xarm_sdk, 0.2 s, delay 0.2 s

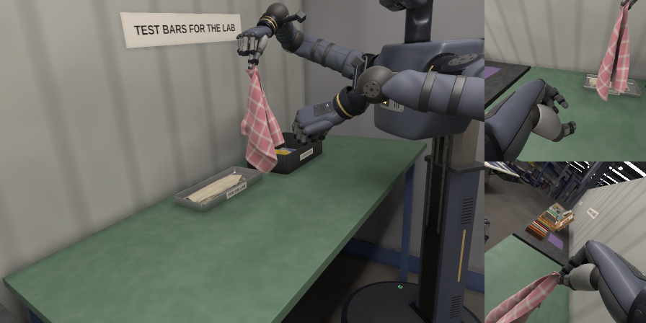R 551 -39 477, 30 25 -92, 70 59 39, 0, tips 14 39 126, 17 52 126, 7 45 62, -10 43 56, -22 42 51. L 471 194 302, -4 -60 -80, -96 25 -14, 16, tips 15 -25 124, 15 -68 126, 6 -43 74, -10 -41 66, -22 -39 60. Base. Camera 761 988 530, -14 -94 -31, -98 18 -9
right.set_servo_cartesian([550.9, -38.8, 476.8, 157.1, -0.1, 130.3])
right.set_gripper_position(0)
right.move_thumb(13.9, 38.9, 126.2)
right.move_index(16.7, 51.5, 125.6)
right.move_middle(6.5, 45.3, 62.5)
right.move_ring(-10.0, 42.7, 56.1)
right.move_little(-21.7, 41.6, 51.1)
left.set_servo_cartesian([470.8, 193.9, 302.2, -170.1, -35.6, -110.6])
left.set_gripper_position(140)
left.move_thumb(14.7, -24.9, 124.5)
left.move_index(15.3, -68.3, 125.6)
left.move_middle(6.4, -43.2, 74.4)
left.move_ring(-9.9, -40.5, 65.9)
left.move_little(-21.6, -39.3, 59.6)
base.move(0.0, 0.0, 0.0)

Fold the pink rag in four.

right.set_servo_cartesian([550.9, -39.1, 476.9, 157.1, -0.1, 130.3])
right.set_gripper_position(4)
right.move_thumb(15.4, 55.5, 121.1)
right.move_index(19.3, 36.7, 120.4)
right.move_middle(6.5, 45.1, 63.1)
right.move_ring(-10.1, 43.0, 55.9)
right.move_little(-21.2, 41.1, 51.5)
left.set_servo_cartesian([470.8, 193.7, 302.3, -170.1, -35.6, -110.6])
left.set_gripper_position(138)
left.move_thumb(14.8, -25.0, 124.5)
left.move_index(15.1, -68.0, 125.6)
left.move_middle(5.6, -43.4, 74.2)
left.move_ring(-10.0, -40.2, 66.3)
left.move_little(-21.4, -38.9, 60.1)
